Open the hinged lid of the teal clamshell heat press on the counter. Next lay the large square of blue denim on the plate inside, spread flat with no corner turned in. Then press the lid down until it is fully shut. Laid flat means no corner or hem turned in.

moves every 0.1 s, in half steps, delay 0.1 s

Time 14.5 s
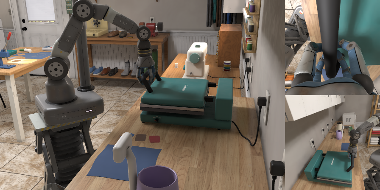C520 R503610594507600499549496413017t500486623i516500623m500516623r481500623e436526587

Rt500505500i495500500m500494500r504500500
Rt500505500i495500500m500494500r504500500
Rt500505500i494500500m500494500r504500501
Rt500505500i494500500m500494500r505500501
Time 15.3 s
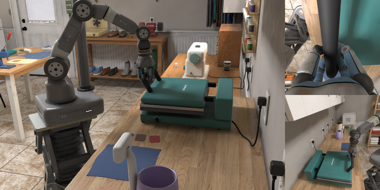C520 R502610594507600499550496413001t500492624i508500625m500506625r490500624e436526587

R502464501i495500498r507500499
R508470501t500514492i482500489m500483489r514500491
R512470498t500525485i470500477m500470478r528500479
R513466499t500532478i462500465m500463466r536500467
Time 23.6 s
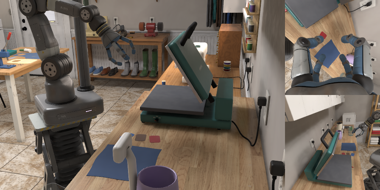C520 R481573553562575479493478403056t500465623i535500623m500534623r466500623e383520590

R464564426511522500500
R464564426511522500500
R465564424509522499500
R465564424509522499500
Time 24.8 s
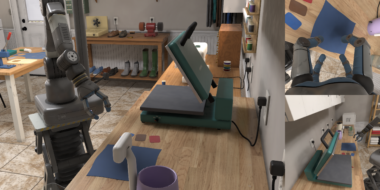C520 R459613508551581471451500413056t500465623i535500623m500534623r466500623e409519568

hold
hold
hold
hold
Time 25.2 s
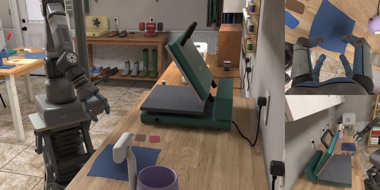C520 R459614507551581471449500414056t500465623i535500623m500534623r466500623e409519567

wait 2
Rt500484500i505500500m500514501r498500500
Rt500483501m500515501
Rt500478499m500515500
Rt500477496m500515499
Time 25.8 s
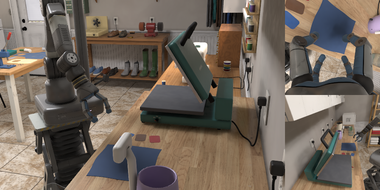C520 R459614507551581471449500414081t500451624i538500623m500546624r464500623e409519568

Rt500477494m500515498
Rt500479493m500515498
Rt500485495m500515497
Rt500489496m500515496
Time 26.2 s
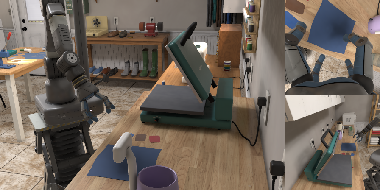C520 R459614507551581471449500414125t500424618i539500623m500562623r464500623e409519568

Rt500492497m500515495
Rt500492497m500514494
Rt500493496m500513493
Rt500493496m500511494
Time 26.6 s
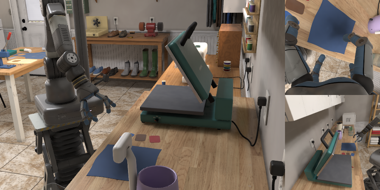C520 R459614507551581471449500414126t500413614i539500623m500579617r464500623e409519568

R500500500t500493495m500508496
R506514492
R511528481t500495496m500504498
R517544470t500495496m500504498
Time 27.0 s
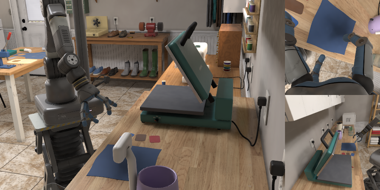C520 R460616506551581471449500414126t500406609i539500623m500589612r464500623e410519566

R525554463498500499500t500495496m500504498
R528558460t500495496m500504497
R525558461t500495496m500504497
R525558463m500504497
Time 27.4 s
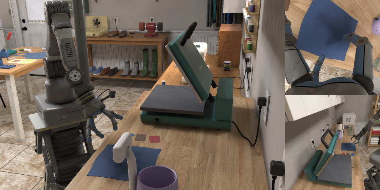C520 R466628498551581471450500414126t500400605i539500623m500593610r464500623e417526553

R524554465t500499499
R519542471t500501501m500504497
R511530479
R505522489
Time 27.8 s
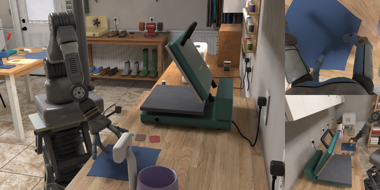C520 R471640491550581471450500414126t500399604i539500623m500597607r464500623e424535541

R499518497t500501501
R497514501
R497514501t500501500
R497512501t500501500
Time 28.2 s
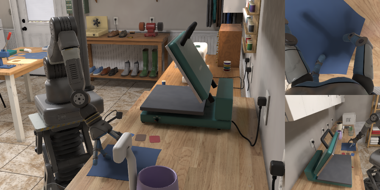C520 R471644490551581471450500414126t500400605i539500623m500599606r464500623e426539538

R497512501t500501500
R497510501
R500508500
hold
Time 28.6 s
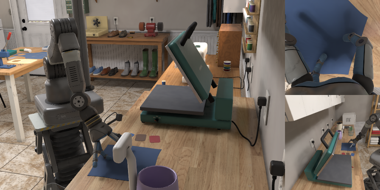C520 R471646490551581471450500414126t500402605i539500623m500599606r471500621e426540537

hold
hold
R481502505
R461500509
R447496512
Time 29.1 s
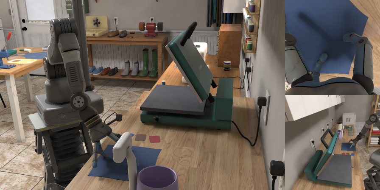C520 R470646490550581471450500414126t500402605i539500623m500599606r473500621e426540537

R442494514
R446496514
R455494513
R473480508
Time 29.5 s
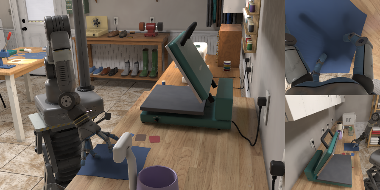C520 R459646493551581471450500414126t500402605i539500623m500599606r469500622e420537537

R485468504498500499500
R477476508496500494500
R461490514494500489500
R441498520491500485500
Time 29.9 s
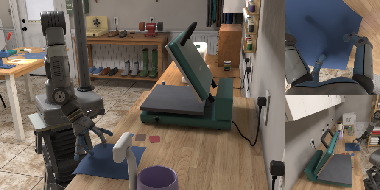C520 R454641495552580470450500414126t500402605i539500623m500599606r464500623e416534539

R429502524488500482500
R437516521488502477500
R454532515486502477500
R476544509488502477500
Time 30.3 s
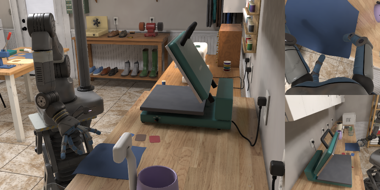C520 R442642499562569463449500414126t500402605i539500623m500599606r464500623e405536534

R497546503489502480500
R520530498490500487500
R537510494496500494500
R540500493
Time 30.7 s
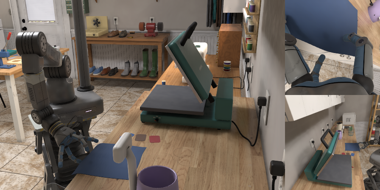C520 R441651499571556458449500414126t500402605i539500623m500599606r464500623e401551523

R534494493
R517482496
R502472501
R494470504
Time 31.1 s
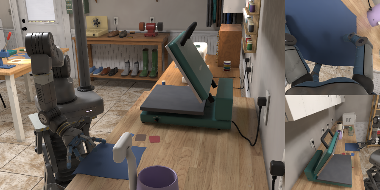C520 R448650498571556458448501414126t500402605i539500623m500599606r464500623e407550524

R490474502
R493486501
hold
R499498502
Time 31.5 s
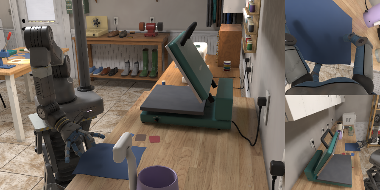C520 R447645498571556458449500414126t500402605i539500623m500599606r464500623e406545527

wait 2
Ri491500500m500497502r509500500
Ri494500502m500487510r506500502
Ri491500501m500487510r506500502
Ri491500500r506500502
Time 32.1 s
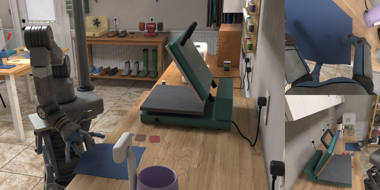C520 R447645498571556458449501414126t500402605i535500623m500595609r469500624e406545527

Ri489500499m500491506r508500500
Ri489500498r509500499
Ri489500498r510500499
Ri490500498r510500498
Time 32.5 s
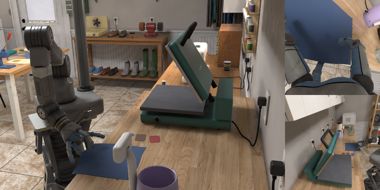C520 R447645498571556458449501414126t500402605i524500623m500583618r476500625e406545527

Ri490500498r510500498
Ri490500497r510500497
Ri490500496r510500497
Ri490500496r510500496
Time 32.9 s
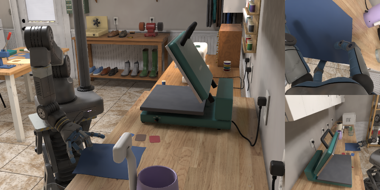C520 R447645498571556458449501414126t500402605i513500621m500581619r487500623e406545527

Ri490500496r510500496
Ri491500496
Ri490500495
Ri490500494
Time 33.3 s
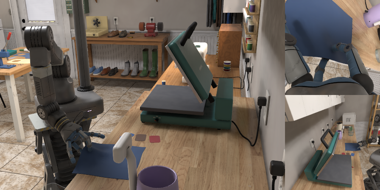C520 R447645498571556458449501414126t500402605i506500619m500581619r492500622e406545527

Ri489500494
hold
R499494502
R503476499499500506500
R507454499502500512500
R515430500505498519500
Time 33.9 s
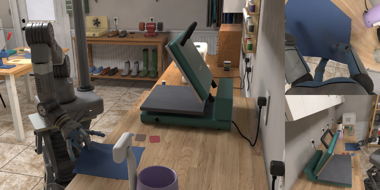C520 R447642498569558458449499414126t500402605i505500620m500581619r491500623e407543529

R523416501505494524500
R529414504504488526500
R532418503503484528500
R524436499501486522500
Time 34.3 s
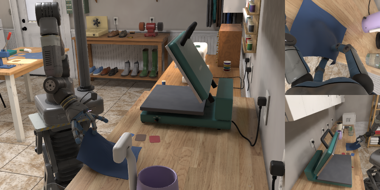C520 R453625498560571464455493411126t500402605i505500620m500581619r491500623e410526548

R518454499499488517500
R516464503501488513500
R516466503501488513500
R515466504501488513500
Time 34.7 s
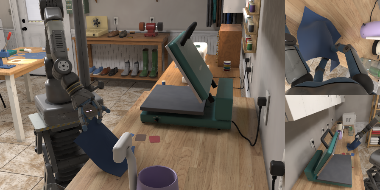C520 R457615498553579469465487407126t500402605i505500620m500581619r491500623e410521559

R517468505501488513500
R515468504501488513500
R515466504498486514500
R522462509497482516500
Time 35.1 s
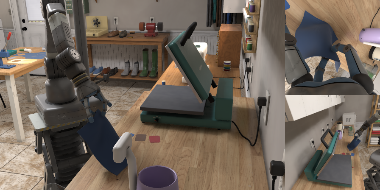C520 R461609499548584473475484405126t500402605i505500620m500581619r491500623e411520563

R530458515494476519500
R532464518490472518500
R531474520489470515500
R530478522489468515500
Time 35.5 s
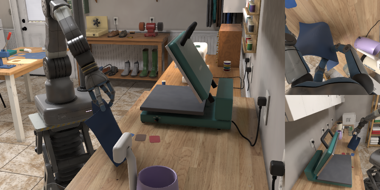C520 R468601502541588476495476403126t500402605i505500619m500581619r491500623e412520566

R532478522488468512500
R531480524488468512500i491500494
R531480524488468512500
R531480524488468512500
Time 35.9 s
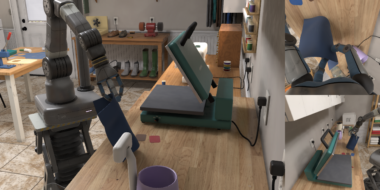C520 R475597506537590478521469408126t500402605i505500619m500581619r491500623e414520568

R531482524488470512500
R533484525489468511500
R534488523489468511500
R535492524490468509500
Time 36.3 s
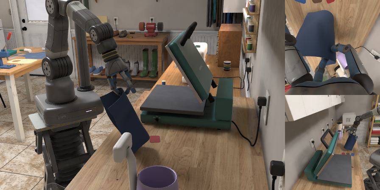C520 R483594511534592478545464418126t500402605i504500619m500581619r490500623e416520569

R538496527490466509500
R538498527490466509500
R539500525491466507500
R539500525491466507500
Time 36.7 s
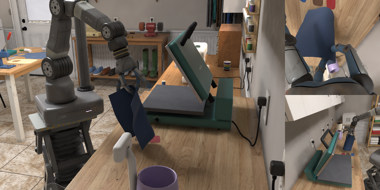C520 R492593517532592479567462436126t500402605i504500619m500581619r490500623e421521568

R536500527491466507500
R538498527491466507500
R539498525491466507500
R537500525491468507500
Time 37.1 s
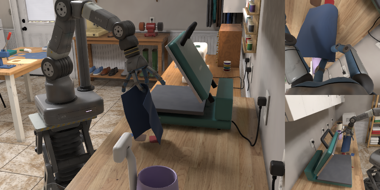C520 R501594523532593481583463458126t500402605i504500619m500581619r490500623e426523568

R534500523491472507500
R524498519493478506500
R516498513497484503500
R506496507497492501500
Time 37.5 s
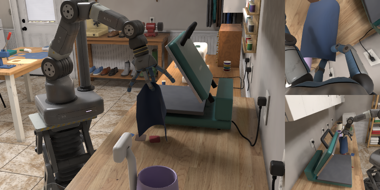C520 R509594527530593481591466477126t500402605i504500619m500581619r490500623e431525568

R499496502
hold
hold
hold
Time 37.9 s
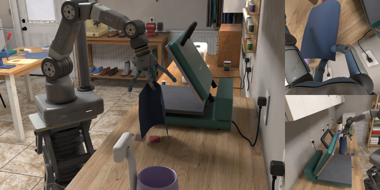C520 R509594527531593481592466479126t500402605i504500619m500581619r490500623e432525568

hold
R496498500
hold
hold
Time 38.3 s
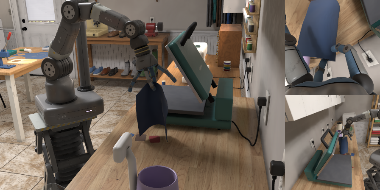C520 R509594527531593481592466479126t500402605i504500619m500581619r490500623e432525568

hold
hold
hold
hold
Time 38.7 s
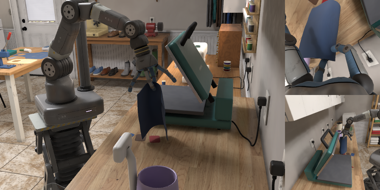C520 R509594527531593481592466479126t500402605i504500619m500581619r490500623e432525568

hold
hold
hold
R504506517
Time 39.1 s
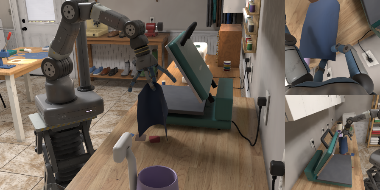C520 R509594527531593481592466479126t500402605i504500619m500581619r490500623e432525568

R510518537
R516528555
R523534564
R523536569
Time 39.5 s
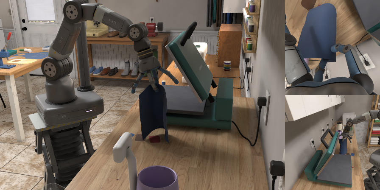C520 R513599536531593481592466479126t500402605i504500619m500581619r490500623e434526570

R524536571
R524534571
R526532572499500502500
R528528573497500501500
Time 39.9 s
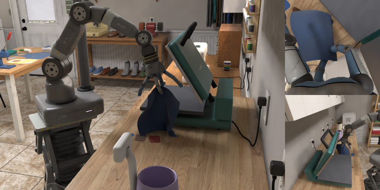C520 R519608551530593481592466479126t500402605i504500619m500581619r490500623e439528574

R528524573496500500500
R529522575496500500500
R529518575497500503500
R526516576497498503500
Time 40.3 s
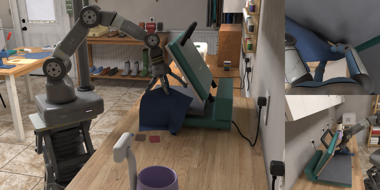C520 R526613567529593478592467480126t500402605i504500619m500581619r490500623e445532581

R526516576496498500500
R525512574496500500500
R523510573496500500500
R520506574
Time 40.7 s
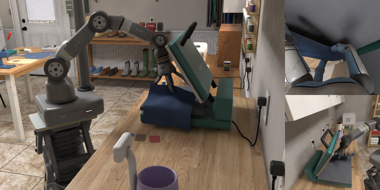C520 R532617584528593475593467481126t500402605i504500619m500581619r490500623e452539589

R519504573496500498500
R519502573
R517502572496498498500
R517504572
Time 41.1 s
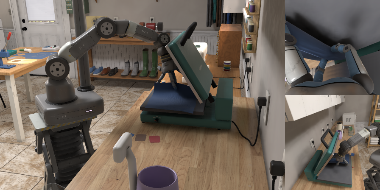C520 R537618600528592473592466482126t500402605i504500619m500581619r490500623e457546597

R518504569497500497500
R515502556
R509500541498498499500
R503498523
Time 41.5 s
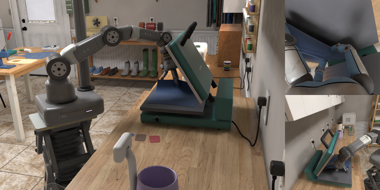C520 R541619613529591471592465483126t500402605i504500619m500581619r490500623e461557605

hold
hold
hold
hold
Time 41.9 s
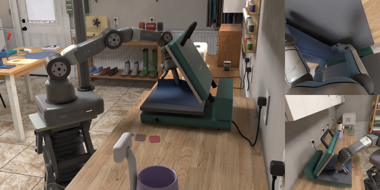C520 R542619615529591471592465484126t500402605i504500619m500581619r490500623e461560607

hold
R499498497
hold
hold
hold
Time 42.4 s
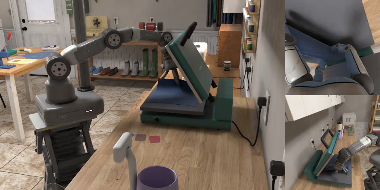C520 R542620615529591471592465484126t500402605i504500619m500581619r490500623e462560607

hold
hold
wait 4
Rt500522514i538500507m500481504r465500503
Rt500534518i573500498r433500493
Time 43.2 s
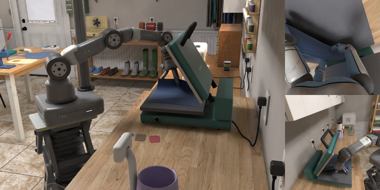C520 R542620615529591471592465484126t500402605i504500619m500581619r490500623e462560607

Ri565500499m500484503r440500495
Rt500519506i535500496r469500495
Rt500508501i506500498r495500499
Ri496500501r504500502
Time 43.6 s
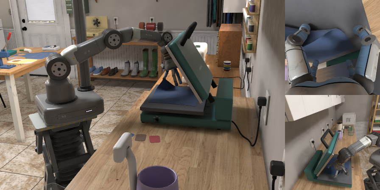C520 R542620615529591471592465484115t500435623i566500622m500563623r434500621e462560607

Rr504500502
Ri497500501
hold
hold
R499496508503500497500
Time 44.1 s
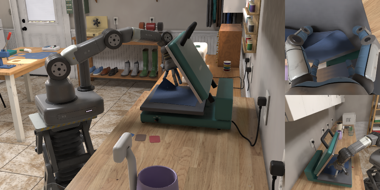C520 R542620615529591471592465484110t500438623i562500623m500562623r438500623e462560607

R500494526509500495500
R502492542514500493500
R502490551519500491500
R492478553521502492500
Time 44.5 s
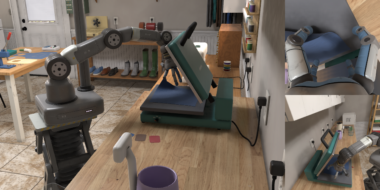C520 R543619620532592476591463482110t500438623i562500623m500562623r438500623e461560608

R470462546518508493500
R449446533518512494500
R433432519514514497500
R427426508511516496500
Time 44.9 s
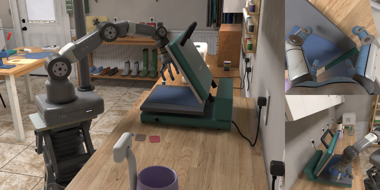C520 R538612631537592487588461472110t500438623i562500623m500562623r438500623e455550609

R428422500509518495500
R433418493509520493500
R443414486509522489500
R450412481508522486500
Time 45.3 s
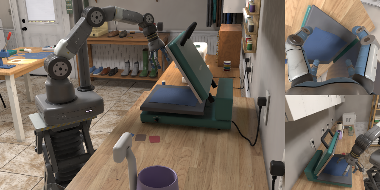C520 R523595631540591490581460458110t500438623i562500623m500562623r438500623e441533605

R452410475509524484500
R457410473507524483500
R460414476507522483500
R465428481506518485500
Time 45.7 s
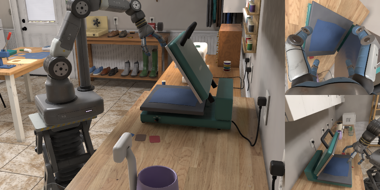C520 R513576627548587488567454442110t500438623i562500623m500562623r438500623e427523598

R474446485505514489500
R483468488502508494500
R493486495501504498500
hold
